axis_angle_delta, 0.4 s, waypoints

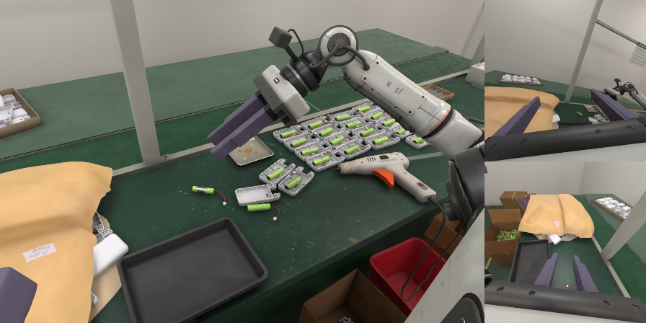R 386 -457 183, 67 40 -62, 47 -88 -5, 38. L 423 -33 314, 48 -88 -7, -79 -46 42, 128. Camera 216 -8 520, 21 -76 -62, -96 -28 2

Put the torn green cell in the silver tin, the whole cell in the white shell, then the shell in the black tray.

right position: 4.1 -3.8 -8.4; rotation: -0.31 0.81 -0.49 28.0
left position: 0.0 0.0 0.0
